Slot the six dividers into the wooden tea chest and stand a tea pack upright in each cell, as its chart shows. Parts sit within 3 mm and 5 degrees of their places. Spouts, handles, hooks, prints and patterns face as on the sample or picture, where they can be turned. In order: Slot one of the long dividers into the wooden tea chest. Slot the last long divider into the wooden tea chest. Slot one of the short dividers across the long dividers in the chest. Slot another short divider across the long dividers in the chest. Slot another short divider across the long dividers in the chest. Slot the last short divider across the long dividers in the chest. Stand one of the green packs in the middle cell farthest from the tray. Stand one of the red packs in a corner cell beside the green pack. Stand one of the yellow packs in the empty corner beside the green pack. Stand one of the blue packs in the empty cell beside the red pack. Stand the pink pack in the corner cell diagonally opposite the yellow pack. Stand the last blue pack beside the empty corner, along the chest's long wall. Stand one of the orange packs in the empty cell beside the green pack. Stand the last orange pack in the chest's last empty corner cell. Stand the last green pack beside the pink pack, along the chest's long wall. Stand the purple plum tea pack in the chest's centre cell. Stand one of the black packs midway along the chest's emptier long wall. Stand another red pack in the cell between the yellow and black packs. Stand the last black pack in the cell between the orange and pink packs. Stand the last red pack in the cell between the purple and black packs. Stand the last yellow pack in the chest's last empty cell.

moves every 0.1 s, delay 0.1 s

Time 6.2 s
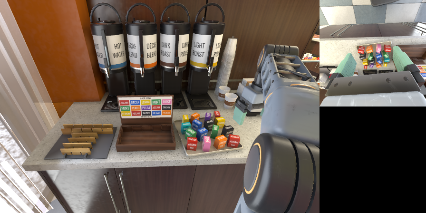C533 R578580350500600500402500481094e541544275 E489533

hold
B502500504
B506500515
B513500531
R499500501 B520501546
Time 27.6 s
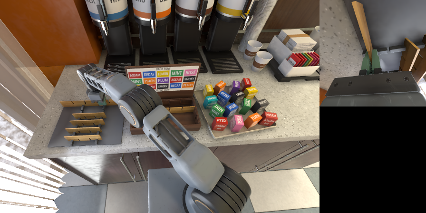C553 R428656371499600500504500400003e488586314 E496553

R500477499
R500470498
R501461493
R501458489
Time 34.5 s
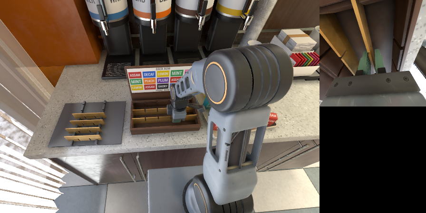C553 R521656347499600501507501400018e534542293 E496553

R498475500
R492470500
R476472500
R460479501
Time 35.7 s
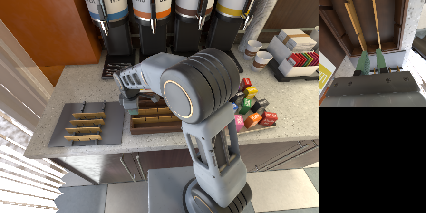C553 R466642349500600500505500400020e514548294 E496553

R434501502
R434501502
R434501502
R436502503
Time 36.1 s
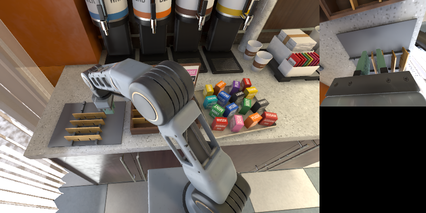C553 R439642350500600500505500400020e498559299 E496553

R441504503500501500500
R449506502
R465509501
R480510502500500501500
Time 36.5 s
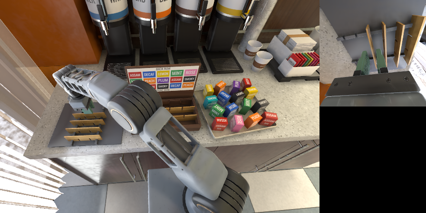C553 R418644350500600500504500400020e486575302 E496553

R492507502
hold
R500501500
hold
hold
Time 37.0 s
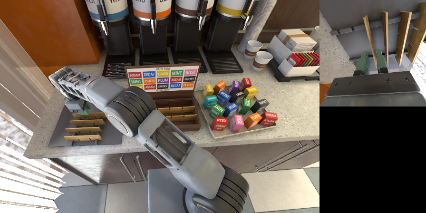C553 R416646351499600500504500400020e484578303 E496553

R501504500
R501509500
R501515501
R500518501500500500480
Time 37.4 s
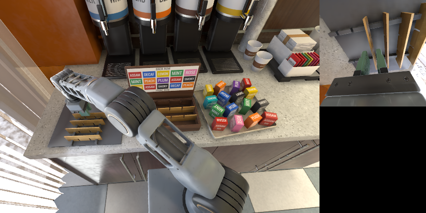C553 R416649351499600500504500400020e484579303 E496553

R500517500
R500513500
hold
R501502500
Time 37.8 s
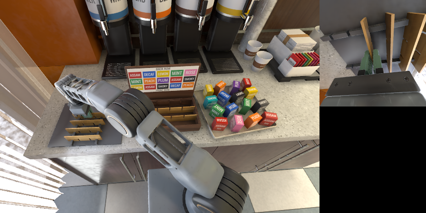C553 R416655351500600500504500400003e483581304 E496553

hold
hold
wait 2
R500494500
R500487500
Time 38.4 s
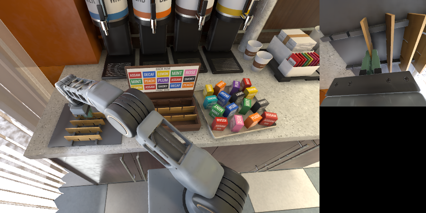C553 R416653351500600500504500400003e483580304 E496553

R500477500
R501471500
R508468500
R518470500
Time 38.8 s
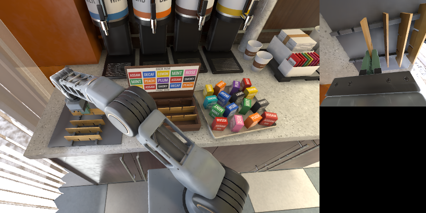C553 R418642351499600500504500400003e485575302 E496553

R536477500
R552485500
R563492499500502499500
R567496498499505499500
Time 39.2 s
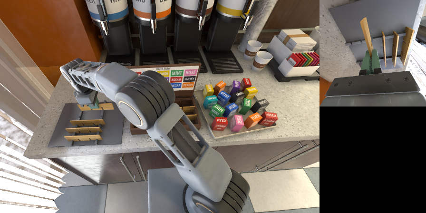C553 R436636351499600500503500400003e498559299 E496553

R568499497499513499500
R568500497499522499500
R567500497499530499500
R567501498499535499500
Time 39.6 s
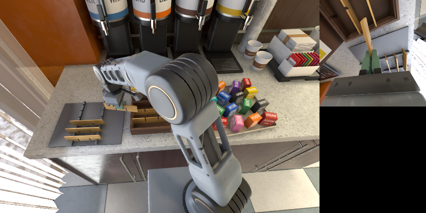C553 R464636349499600499475499403003e514547293 E496553

R567501498499538499500
R568500499499540498500
R567500500498540498500
R568500502498541498500
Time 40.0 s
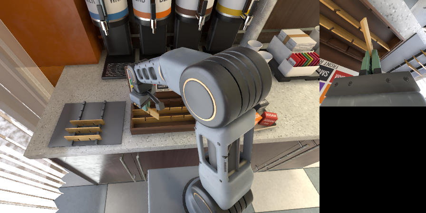C553 R496636349499600497423498436003e527541287 E496553

R568500505499543498500
R566500507499542497500
R561503509499535497500
R552507511499526498500
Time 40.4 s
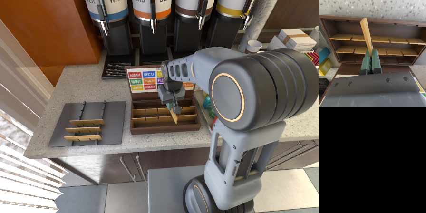C553 R522637351500600495401499484003e535539285 E496553

R535510510500515499500
R519512507500506499500
R507508503
hold
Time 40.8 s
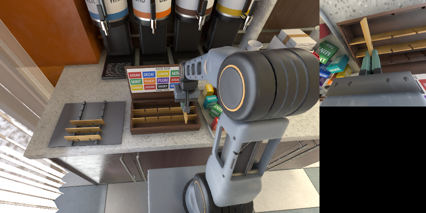C553 R529641353500600495400500493003e538540288 E496553

hold
hold
R501503502
R503506503501501500500
R503507502
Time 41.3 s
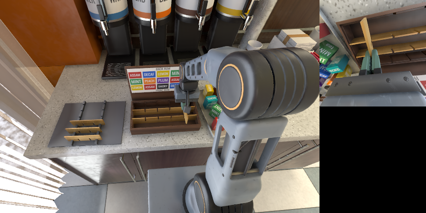C553 R530642354500600496400500493003e538540289 E496553

R501506501
R500505500
R500504501
R500503501
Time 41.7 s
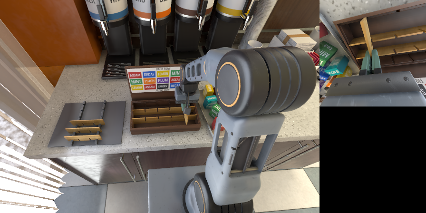C553 R530644354500600496400500494003e537541290 E496553

R500504501
R500505501
R500507501501500500500
R500509500
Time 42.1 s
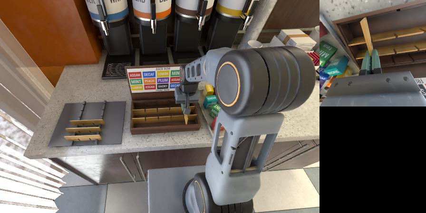C553 R530644355500600498400500494003e537541290 E496553

R500510500500500500500
R500510500
hold
hold
R500502500497499500500
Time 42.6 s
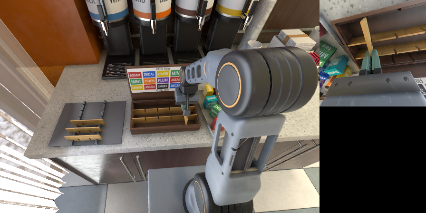C553 R530644355500600500400500494003e537540290 E496553

R499496499496499500500
R499495499496500500500
R499498500498500500500
R500503500
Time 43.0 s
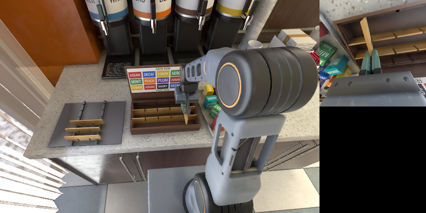C553 R530643354500600496400500493003e537541290 E496553

R500507501500500500500
R500507500501500500500
R500506500502500500500
R500504500
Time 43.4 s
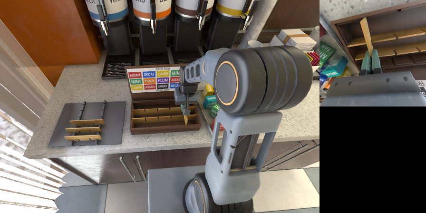C553 R530646354500600497400500493003e537541291 E496553

R500503500501500500500
R500503501
hold
hold
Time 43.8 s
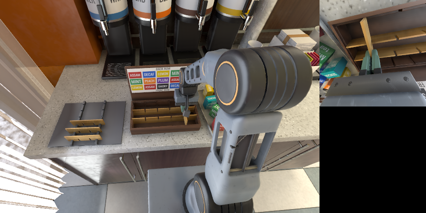C553 R529647354500600498400500493003e537541291 E496553

hold
R500503500502500500500
R500506500503500500500
R500508501
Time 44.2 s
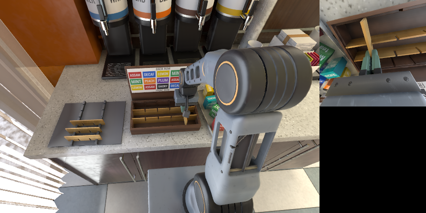C553 R529647354500600501400500493003e537541291 E496553

R499509501
R500509501
R500508500
R500506500
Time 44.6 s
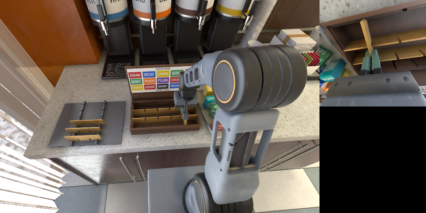C553 R529650355500600501400500493003e537542293 E496553

hold
hold
hold
R500505500
R500510500
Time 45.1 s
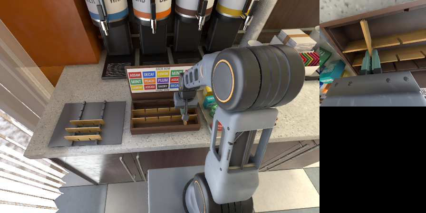C553 R529652355500600501400500493003e537542294 E496553

R500512500
R500511500
R500508500
hold
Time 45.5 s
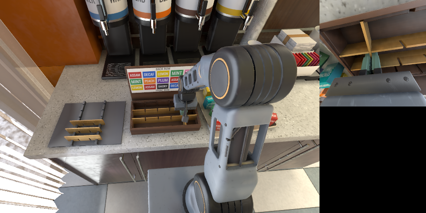C553 R529655355500600501400500493003e536543296 E496553

hold
R500505500500500500511
hold
hold
hold
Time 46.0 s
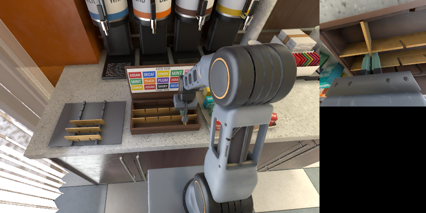C553 R529655354500600501400500493009e536544297 E496553

hold
hold
R500499500
R500492500
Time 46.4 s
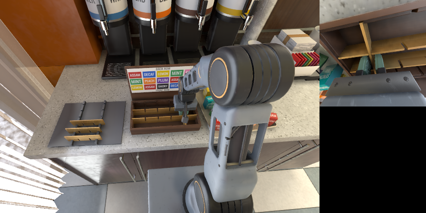C553 R529656354500600501400500493014e536544297 E496553

R500484500500500500506
R496474499
R489469499500499500500
R472472497500494500500
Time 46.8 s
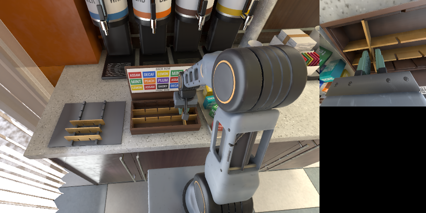C553 R527646354500600501400500493020e537541290 E496553

R454480495500488500500
R440490493500480500500
R434496492500474500500
R432500492499470500500
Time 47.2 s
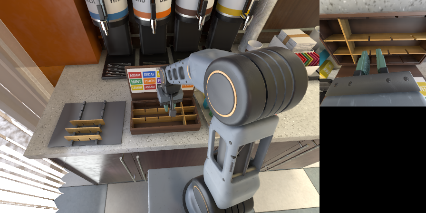C553 R505641351501600501406501467020e531540287 E496553

R432500492499468501500
R431501492499467501500
R431501492500467501500
R430501492500467500500
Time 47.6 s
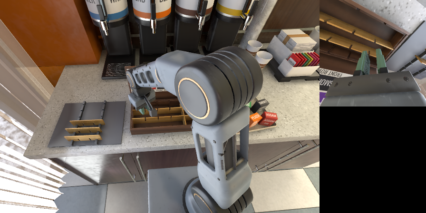C553 R473641348500600501434501425020e519544291 E496553

R431501492500468500500
R431501492499468501500
R431501492499467501500
R431501492500468501500
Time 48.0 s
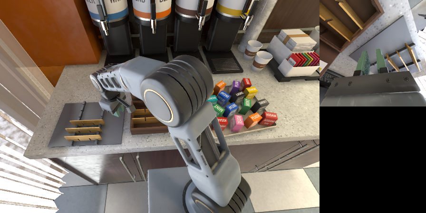C553 R448640345500600500469500405020e505552294 E496553

R431502492500471501500
R436505493500478501500
R444509494500485501500
R462513496500492500500
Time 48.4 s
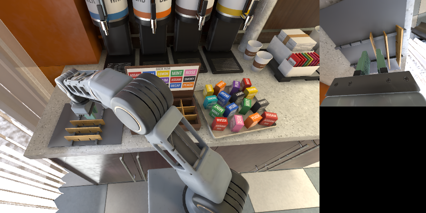C553 R422642341500600500501500400020e489566297 E496553

R479514498
R492509501
R498504501500500501500
hold
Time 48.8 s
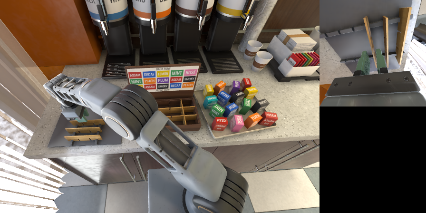C553 R416646341500600500504500400020e485571298 E496553

hold
R500504500
R500510500
R501516500
